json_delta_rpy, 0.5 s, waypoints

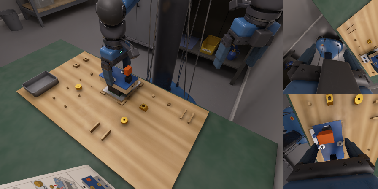R 373 -316 96, 0 0 -100, 76 -64 1, 88. L 468 41 202, 0 0 -100, 0 -100 0, 94. Base. Camera 823 -280 481, -66 8 -74, 10 99 2

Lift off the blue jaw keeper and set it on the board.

{"right": {"position": {"x": 0.4, "y": 0.0, "z": -0.6}, "rotation": {"roll": 0.1, "pitch": 0.4, "yaw": 0.7}, "grip": 0.53}, "left": {"position": {"x": 0.8, "y": -1.1, "z": -0.2}}}
